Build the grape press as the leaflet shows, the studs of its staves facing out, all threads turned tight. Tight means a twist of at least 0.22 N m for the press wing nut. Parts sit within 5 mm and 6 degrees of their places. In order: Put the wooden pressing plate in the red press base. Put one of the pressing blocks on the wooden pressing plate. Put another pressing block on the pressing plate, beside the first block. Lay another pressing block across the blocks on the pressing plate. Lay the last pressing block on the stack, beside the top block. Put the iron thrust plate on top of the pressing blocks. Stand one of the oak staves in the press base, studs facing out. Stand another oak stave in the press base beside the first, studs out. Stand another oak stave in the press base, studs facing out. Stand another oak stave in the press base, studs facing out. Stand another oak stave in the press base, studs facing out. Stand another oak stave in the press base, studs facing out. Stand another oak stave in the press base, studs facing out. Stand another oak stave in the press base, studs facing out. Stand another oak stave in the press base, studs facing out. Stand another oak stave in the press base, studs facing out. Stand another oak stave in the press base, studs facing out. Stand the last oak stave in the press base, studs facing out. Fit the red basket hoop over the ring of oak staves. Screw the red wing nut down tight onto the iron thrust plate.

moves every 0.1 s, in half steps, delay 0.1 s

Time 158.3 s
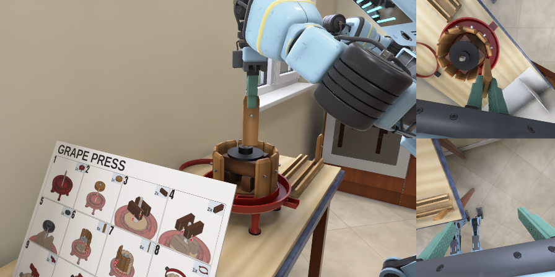C518 R624540564500600500555500583110e695513576 L526538415500600501497501400011e558517353

L497610497
L500598500e507532478
L501572501e505518487
L501544501
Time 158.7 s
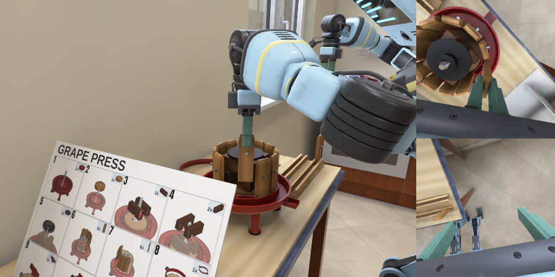C518 R624540564500600500555500583110e695513576 L525561413500600500494500400011e559527347

L500520500
L500504500
hold
hold
L503508503501500499500
